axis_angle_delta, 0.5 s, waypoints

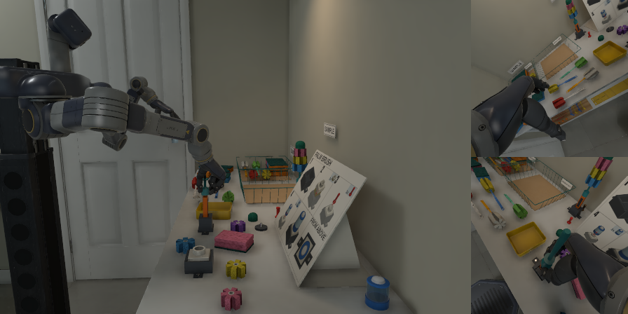R 497 -51 902, -35 24 -91, 86 47 -20, 20, tips 15 29 124, 23 64 125, 6 64 125, -10 42 56, -22 41 51. L 292 406 1070, 0 0 -100, -100 0 0, 96, tips 15 12 123, 21 -106 124, 4 -106 125, -13 -107 122, -28 -104 102. Base. Camera 572 -1153 1204, 3 98 -17, 100 -3 -2

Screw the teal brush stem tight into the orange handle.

right position: -0.3 0.0 -0.2; rotation: 0.00 0.02 -1.00 34.5; gripper: 0.6; thumb: 0.3 1.9 -0.6; index: -0.1 -0.9 -0.3; middle: 0.0 -1.0 -0.4; ring: 0.0 0.0 0.0; little: 0.1 -0.1 0.1
left position: 0.0 0.0 0.0; rotation: 0.53 -0.80 0.29 0.1
base: 0.0 0.0 0.0
